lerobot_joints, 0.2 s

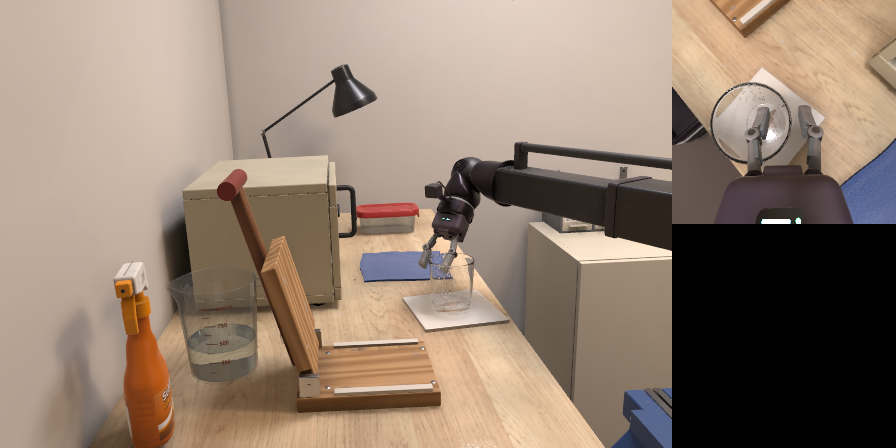R joints 62 198 211 43 -106 73, 552 -681 86, 45 54 -71, 77 -64 0, 32. Torso joints 605. Camera 722 331 434, 0 -97 -25, -100 1 -5
{"j1.pos": 62.2, "j2.pos": 197.8, "j3.pos": 211.5, "j4.pos": 42.5, "j5.pos": -105.6, "j6.pos": 73.3, "grip.pos": 46, "t1.pos": 605.0}

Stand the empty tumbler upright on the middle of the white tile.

{"j1.pos": 62.2, "j2.pos": 197.8, "j3.pos": 211.5, "j4.pos": 42.6, "j5.pos": -105.7, "j6.pos": 73.3, "grip.pos": 46, "t1.pos": 616.8}
